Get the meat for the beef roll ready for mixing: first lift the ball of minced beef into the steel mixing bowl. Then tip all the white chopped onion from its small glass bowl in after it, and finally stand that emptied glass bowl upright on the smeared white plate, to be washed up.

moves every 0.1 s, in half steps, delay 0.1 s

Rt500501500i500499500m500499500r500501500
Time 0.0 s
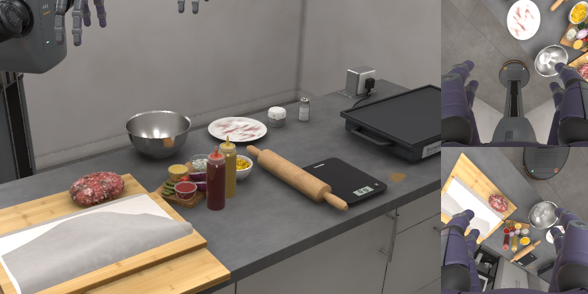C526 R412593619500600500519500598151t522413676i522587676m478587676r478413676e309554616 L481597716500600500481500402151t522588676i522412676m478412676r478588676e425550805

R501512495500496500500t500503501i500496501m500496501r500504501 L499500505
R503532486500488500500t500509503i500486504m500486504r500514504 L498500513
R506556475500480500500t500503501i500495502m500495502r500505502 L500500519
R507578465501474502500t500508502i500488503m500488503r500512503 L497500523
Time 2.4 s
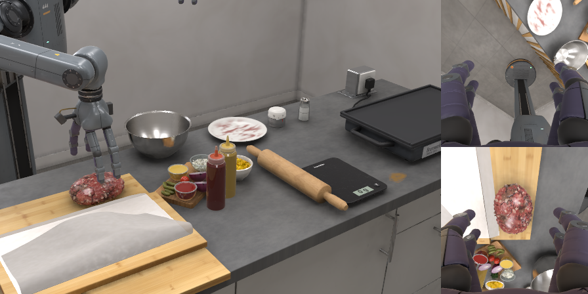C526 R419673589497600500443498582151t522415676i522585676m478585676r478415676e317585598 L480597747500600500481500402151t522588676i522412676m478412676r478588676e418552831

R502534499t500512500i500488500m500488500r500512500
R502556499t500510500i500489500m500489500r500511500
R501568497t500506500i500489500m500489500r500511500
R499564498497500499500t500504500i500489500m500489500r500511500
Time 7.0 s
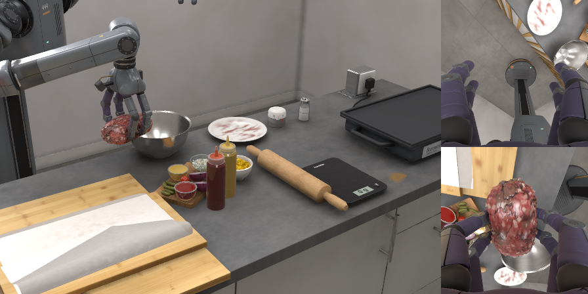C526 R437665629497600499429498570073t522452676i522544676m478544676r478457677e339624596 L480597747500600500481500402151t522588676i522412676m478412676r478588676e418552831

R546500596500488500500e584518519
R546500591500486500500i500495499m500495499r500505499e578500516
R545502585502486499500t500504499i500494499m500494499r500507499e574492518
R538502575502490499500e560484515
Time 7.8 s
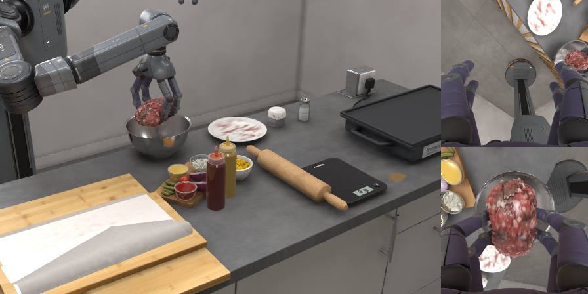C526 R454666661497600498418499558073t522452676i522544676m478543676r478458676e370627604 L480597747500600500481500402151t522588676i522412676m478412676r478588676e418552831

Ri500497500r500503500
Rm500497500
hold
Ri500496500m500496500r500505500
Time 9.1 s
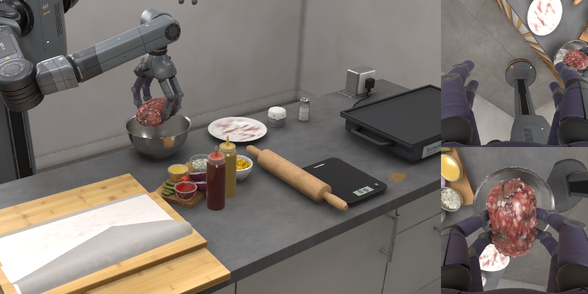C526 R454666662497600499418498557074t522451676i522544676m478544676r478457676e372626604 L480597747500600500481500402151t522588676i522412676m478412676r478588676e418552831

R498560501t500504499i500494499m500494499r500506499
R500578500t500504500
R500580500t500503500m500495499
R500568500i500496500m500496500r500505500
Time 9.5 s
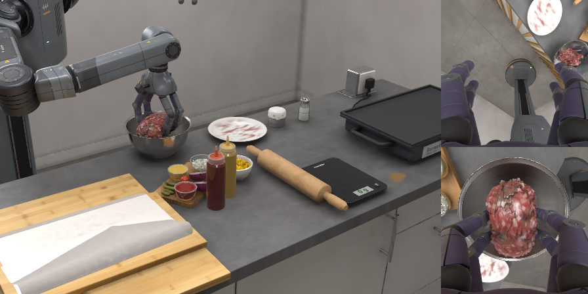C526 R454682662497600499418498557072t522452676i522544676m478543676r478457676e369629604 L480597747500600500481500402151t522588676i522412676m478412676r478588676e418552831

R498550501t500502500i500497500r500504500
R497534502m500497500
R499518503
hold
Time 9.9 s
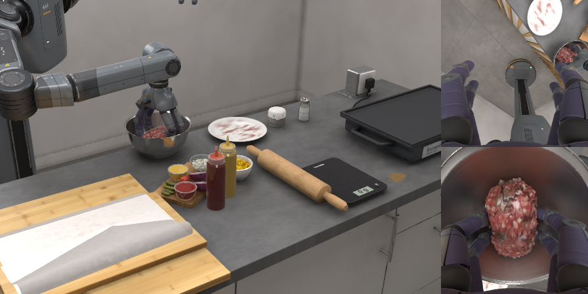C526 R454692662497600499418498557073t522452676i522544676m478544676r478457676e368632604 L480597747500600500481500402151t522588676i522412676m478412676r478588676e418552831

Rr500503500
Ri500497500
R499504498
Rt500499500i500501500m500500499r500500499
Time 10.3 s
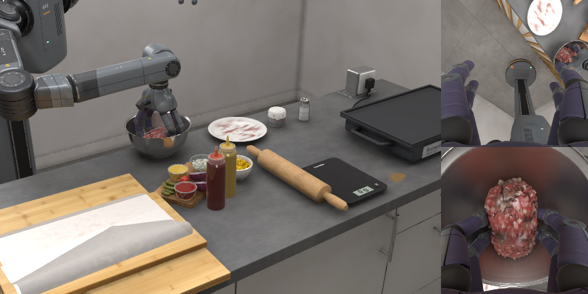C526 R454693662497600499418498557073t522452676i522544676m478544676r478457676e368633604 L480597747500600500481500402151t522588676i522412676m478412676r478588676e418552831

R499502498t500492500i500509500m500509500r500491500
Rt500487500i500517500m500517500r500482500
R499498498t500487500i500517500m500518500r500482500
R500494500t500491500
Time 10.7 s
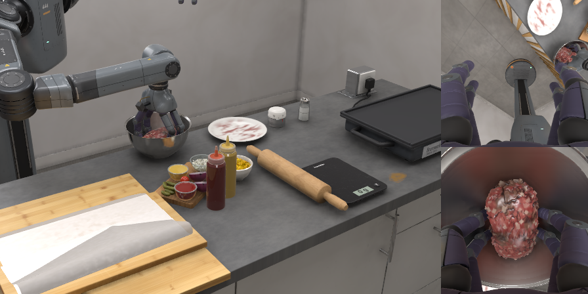C526 R454693662497600499418498557092t522444676i522556677m478554677r478445677e368633604 L480597747500600500481500402151t522588676i522412676m478412676r478588676e418552831

R500496500t500491499i500507499m500509499r500492499
R500496500t500492499i500506499m500508499r500493499
R500496500i500506499m500508499r500493499
R500494500t500494500
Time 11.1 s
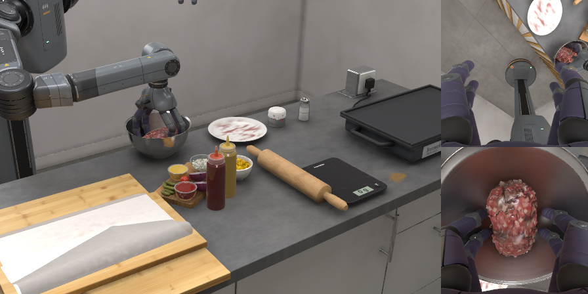C526 R454691662497600499418498557107t522437676i522563676m478562676r478438676e368632604 L480597747500600500481500402151t522588676i522412676m478412676r478588676e418552831

R500492500m500506500r500495500
R500490500t500497500i500501500
R500490500t500499500i500498500r500501500
R500482500t500503500m500498500r500503500
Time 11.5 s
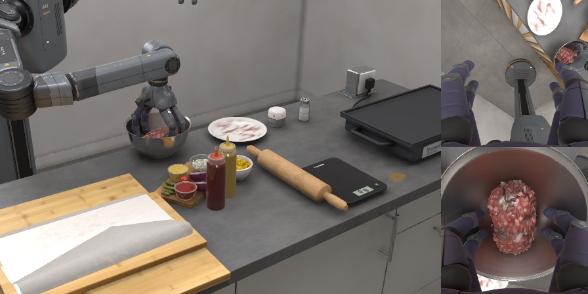C526 R454690662497600499418498557114t522432676i522566676m478567676r478433676e368632604 L480597747500600500481500402151t522588676i522412676m478412676r478588676e418552831

R500472500t500504500m500496500
R500458500
R500446500
R500442500
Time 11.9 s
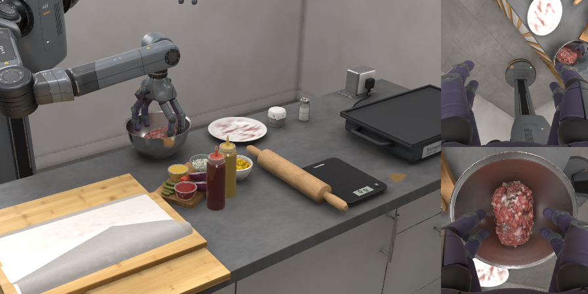C526 R454682662497600499418498557109t522436676i522564676m478564676r478436676e368630604 L480597747500600500481500402151t522588676i522412676m478412676r478588676e418552831

R500446500
R500458500
R500470500
R500484500501498502500
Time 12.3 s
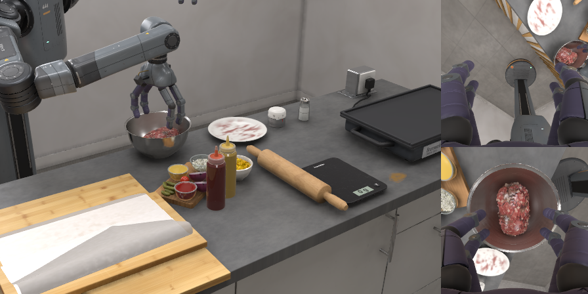C526 R454672662497600499418498558109t522436676i522564676m478564676r478436676e370628604 L480597747500600500481500402151t522588676i522412676m478412676r478588676e418552831

hold
R500500500500500500500
hold
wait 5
R515500486499496498500t500504500i500493500m500494500r500507500
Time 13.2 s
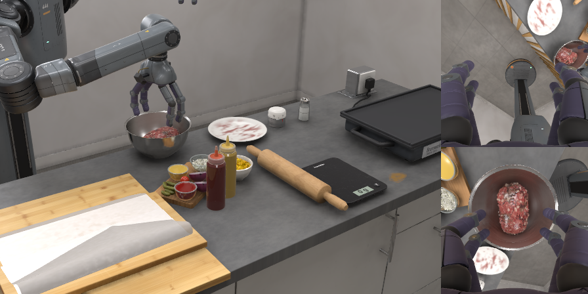C526 R454671662497600499418498557109t522436676i522564676m478564676r478436676e371627604 L480597747500600500481500402151t522588676i522412676m478412676r478588676e418552831

R532498469499488498500t500510500i500487500m500488500r500513500
R546496453500482496500i500487500m500488500r500513500
R557496440499478494500t500508500i500487500m500488500r500513500
R562496432499476494500t500505500i500488500m500488500r500512500
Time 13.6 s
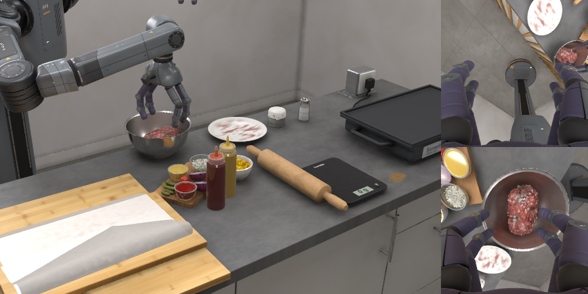C526 R460670656499600499414499550090t522444676i522553676m478554676r478447676e372626604 L480597747500600500481500402151t522588676i522412676m478412676r478588676e418552831

R565496430498476492500t500505500i500495500m500495500r500505500
R568498431498476492500t500507500i500495500m500495500r500505500
R566502432499478494500t500501500
R566508434499480494500t500504500i500492499m500491499r500509499
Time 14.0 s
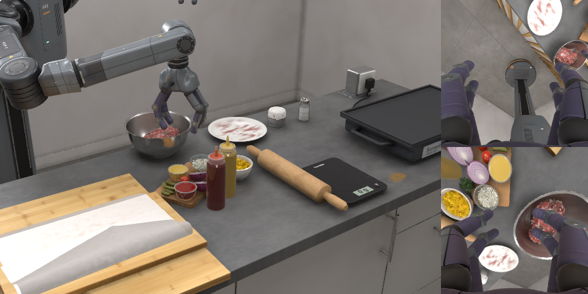C526 R475670640503600498406504533073t522451676i522544676m478545676r478456676e375625605 L480597747500600500481500402151t522588676i522412676m478412676r478588676e418552831

R560516438499482494500t500505500i500499500m500498500r500501500
R543532455500486496500
R525546476499492498500t500501500i500501500m500500501r500499500
R510544489t500502500i500501500m500501500r500499500
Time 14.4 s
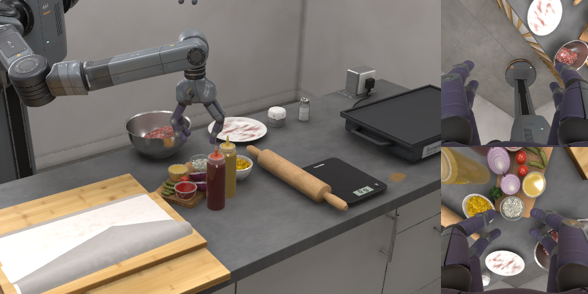C526 R487673628506600499402506520064t522457676i522540675m478541676r478460675e381625608 L480597747500600500481500402151t522588676i522412676m478412676r478588676e418552831

R502530499 L498500501
R498516501m500501500
hold
hold
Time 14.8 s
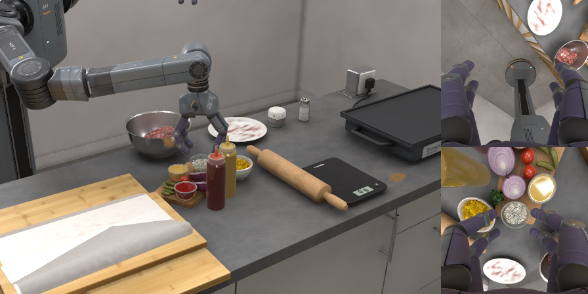C526 R489681626506600498402506519063t522458676i522541675m478541676r478459675e381627609 L480597747500600500481500402151t522588676i522412676m478412676r478588676e418552831

hold
R501518502501498497500
R501534502
R500538500
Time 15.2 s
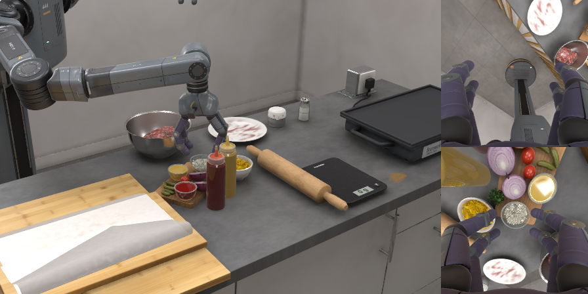C526 R489682626507600499402507519063t522459676i522541675m478542676r478459675e380627609 L480597747500600500481500402151t522588676i522412676m478412676r478588676e418552831

R500534500
R498530501
R500522500
R500512500
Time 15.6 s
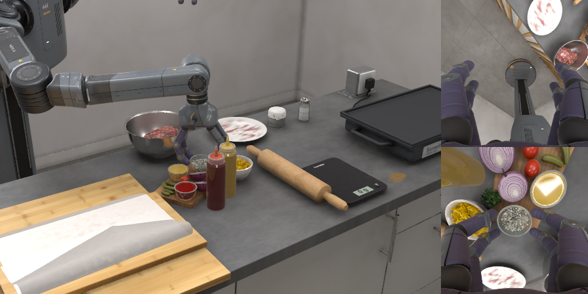C526 R489690626507600499402507518063t522459676i522541675m478542676r478459675e379630609 L480597747500600500481500402151t522588676i522412676m478412676r478588676e418552831

hold
hold
hold
Rt500508500i500492500m500492500r500508500
Rt500501500i500498500m500497500r500502500
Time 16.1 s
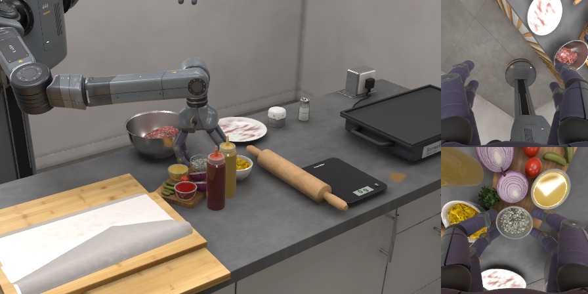C526 R489692626507600499402507518063t522459676i522541675m478542676r478459675e379630609 L480597747500600500481500402151t522588676i522412676m478412676r478588676e418552831

Rt500505499i500493499m500492498r500507499
Rt500505500i500496500m500495500r500504500
Rt500504501i500496501
Rt500501500i500498500m500499500r500501500
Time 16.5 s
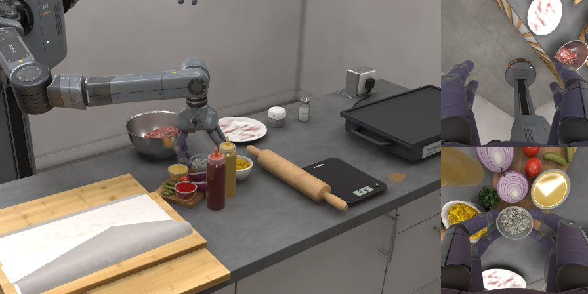C526 R489692626507600499402507518052t522464676i522536675m478535676r478465675e379630609 L480597747500600500481500402151t522588676i522412676m478412676r478588676e418552831

Rt500504498i500492498m500492498r500507498
Rt500509497i500486496m500486496r500513497
R500494500t500510498i500485497m500486497r500515497
R500482500t500509498i500486497
R500468500m500487497
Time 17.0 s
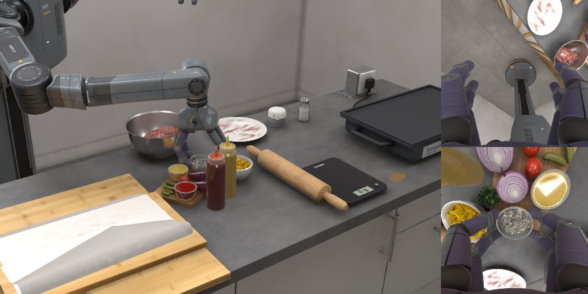C526 R489691626507600499402507518049t522465675i522534675m478533675r478466675e379630609 L480597747500600500481500402151t522588676i522412676m478412676r478588676e418552831

R498456501r500513497
R498442501
R498430501
R491428508501498502500
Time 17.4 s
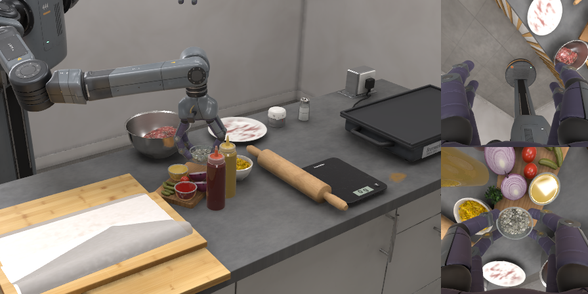C526 R489682626508600499402508518049t522466675i522534675m478533675r478467675e380627608 L480597747500600500481500402151t522588676i522412676m478412676r478588676e418552831

R479430522501492502500
R463446536500484500500
R448470553500478500500
R439492561499474503500
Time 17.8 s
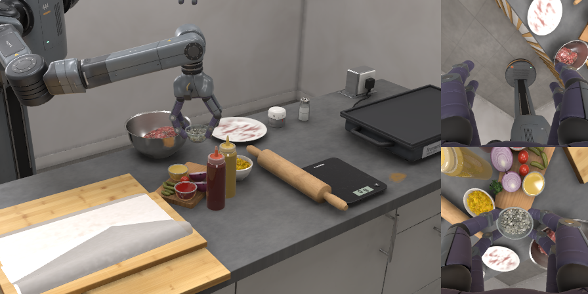C526 R484668631508600500401508512049t522466675i522534675m478533675r478467675e378623606 L480597747500600500481500402151t522588676i522412676m478412676r478588676e418552831

R438498563501474502500
R442498559501474502500
R446500554501476502500
R455500546501480502500
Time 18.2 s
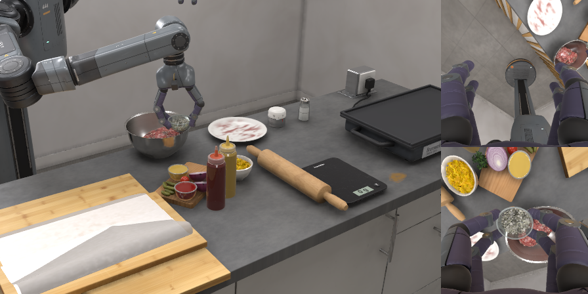C526 R471667644507600500401507493049t522466675i522534675m478533675r478467675e371624603 L480597747500600500481500402151t522588676i522412676m478412676r478588676e418552831

R463500539501484502500
R472500531501488502500
R479500522500492500500
R487500513500494500500
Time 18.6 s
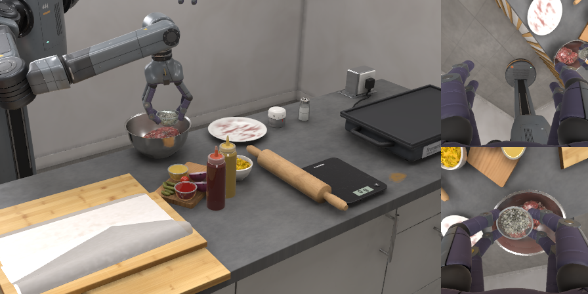C526 R462667653507600501402507480049t522466675i522534675m478533675r478467675e367624602 L480597747500600500481500402151t522588676i522412676m478412676r478588676e418552831

R494498506
hold
hold
hold
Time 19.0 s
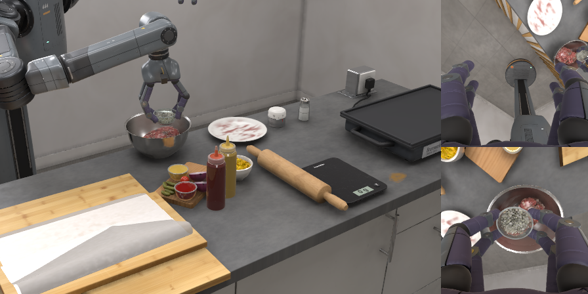C526 R460667655507600501403507478049t522466675i522534675m478533675r478467675e367624601 L480597747500600500481500402151t522588676i522412676m478412676r478588676e418552831

R502500499497492499500
R503498501493484497500
R505498501490478495500
R505498501486472492500
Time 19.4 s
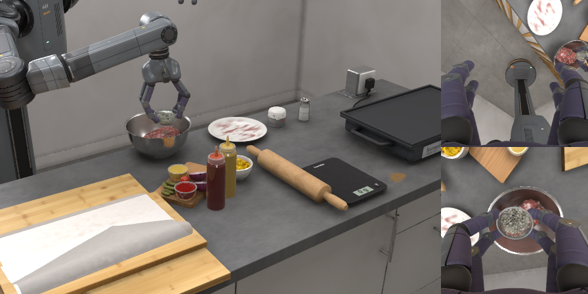C526 R461667655508600499405508470049t522466675i522534675m478533675r478467675e367623601 L480597747500600500481500402151t522588676i522412676m478412676r478588676e418552831

R504500500484468493500
R504500500484468493500
R505498501485468490500t500511498i500484497m500485497r500515497
R505498501485468490500
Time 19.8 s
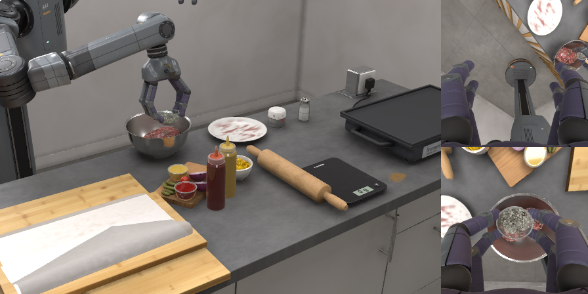C526 R463667654515598490416508447049t522466675i522534675m478533675r478467675e368623601 L480597747500600500481500402151t522588676i522412676m478412676r478588676e418552831

R504498502487468489500
R503500505488468488500
R503500505487468487500
R504498507489468486500
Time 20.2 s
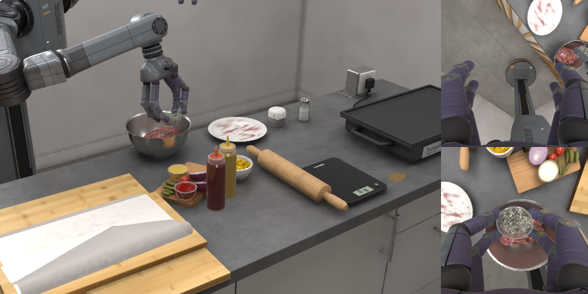C526 R464667655527595485432508427049t522466676i522534676m478533676r478467675e365621600 L480597747500600500481500402151t522588676i522412676m478412676r478588676e418552831

R502498508490466487500
R501500506490468487500
R501500506491468485500
R500500507492468484500
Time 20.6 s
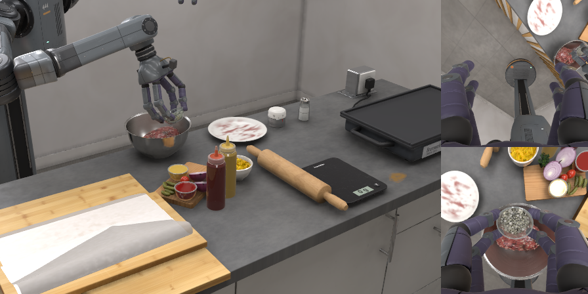C526 R466667656540590486453507412049t522466676i522534676m478533676r478467675e359620598 L480597747500600500481500402151t522588676i522412676m478412676r478588676e418552831

R499500510494468483500
R499500510495468484500
R498500508496468482500
R496500509495470477500
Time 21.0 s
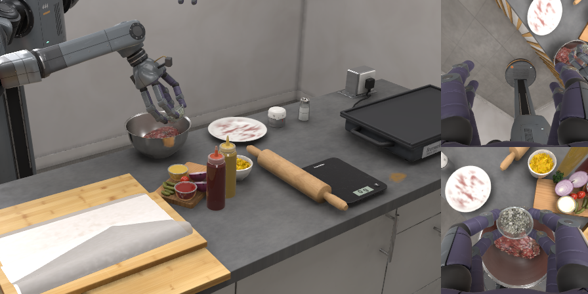C526 R466667659554584493477507403049t522466676i522534676m478533676r478467675e350618596 L480597747500600500481500402151t522588676i522412676m478412676r478588676e418552831

R494502509496474474500
R492502507497476472500
R491504508498478471500
R491504508498478471500
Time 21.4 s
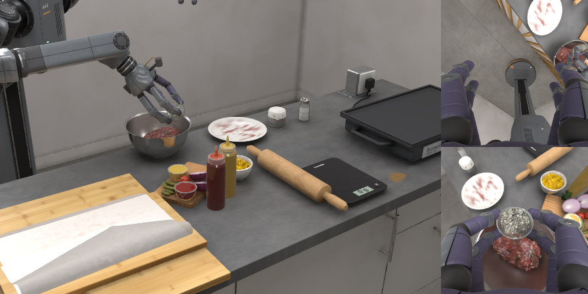C526 R466667661570571503498506400049t522466676i522534676m478533676r478467675e337613594 L480597747500600500481500402151t522588676i522412676m478412676r478588676e418552831

R490504506501478471500
R490504506503478470500
R489502505503478470500
R490502503504478472500
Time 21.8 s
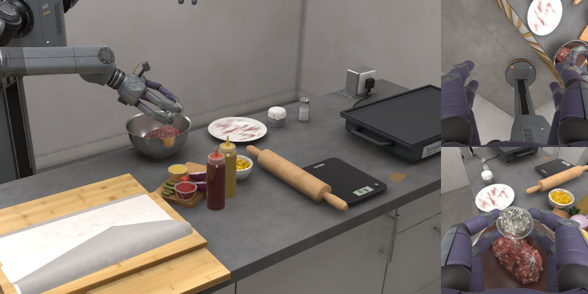C526 R464667663583554516516504401049t522466676i522534676m478533676r478467675e325606594 L480597747500600500481500402151t522588676i522412676m478412676r478588676e418552831

R490502503505478474500
R492500502506478475500
R490500503506478480500t500511497i500483496m500483496r500516496
R492500502507478481500
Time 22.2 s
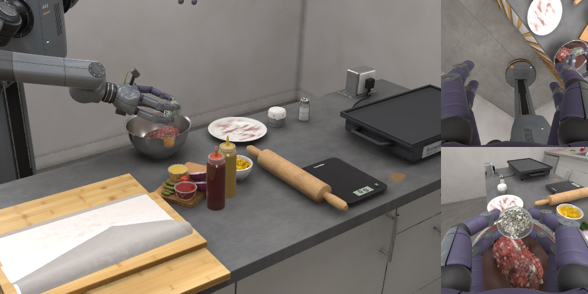C526 R462667664588536532533503406049t522466676i522534676m478533676r478467675e318602596 L480597747500600500481500402151t522588676i522412676m478412676r478588676e418552831

R493500500507478481500e501498502
R493498500506478480500
R495500499509480480500
R494498501510480482500
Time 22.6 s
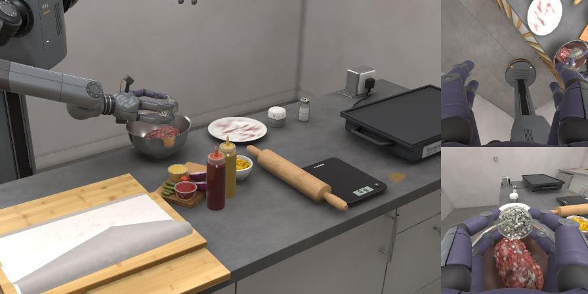C526 R460666665585521548549502413049t523466676i522534676m478533676r478467675e318601596 L480597747500600500481500402151t522588676i522412676m478412676r478588676e418552831

R493496500510478482500
R493496500510478482500
R493492497512482481500
R493488497515486479500
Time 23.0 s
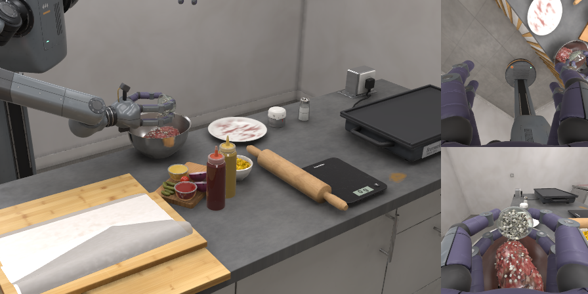C526 R459665665578506562563501422048t523466675i522534676m478533676r478467675e321604595 L480597747500600500481500402151t522588676i522412676m478412676r478588676e418552831

R491484494516492476500
R490480495518498475500
R489476493519500477500
R490474495519500477500
